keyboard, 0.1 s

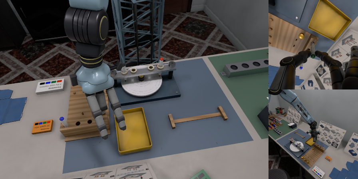R -155 485 331, -12 98 -18, 56 -9 -82, 11, tips 0 -19 176, 30 120 161, 0 15 178, -30 120 161. Base. Camera 620, -4 77 64, 100 6 0

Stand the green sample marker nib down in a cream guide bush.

> d4 r10 w5 x11 thumb 0 2 0 index 0 -3 2 middle 0 -1 0 ring 0 -3 2
